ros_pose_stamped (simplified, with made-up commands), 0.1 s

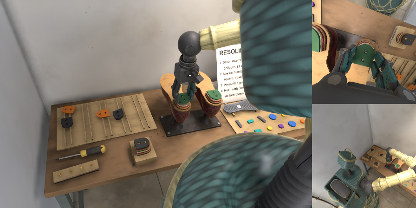R 607 -213 217, 0 0 -100, 15 99 0, 52. Base. Camera 2 204 822, 66 -32 -67, -41 -91 3
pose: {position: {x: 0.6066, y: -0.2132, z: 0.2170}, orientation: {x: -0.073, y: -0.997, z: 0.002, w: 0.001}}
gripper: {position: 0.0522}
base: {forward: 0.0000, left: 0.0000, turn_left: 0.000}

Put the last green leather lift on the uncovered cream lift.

pose: {position: {x: 0.6071, y: -0.2128, z: 0.2147}, orientation: {x: -0.073, y: -0.997, z: 0.002, w: 0.001}}
gripper: {position: 0.0465}
base: {forward: 0.0002, left: 0.0001, turn_left: 0.000}
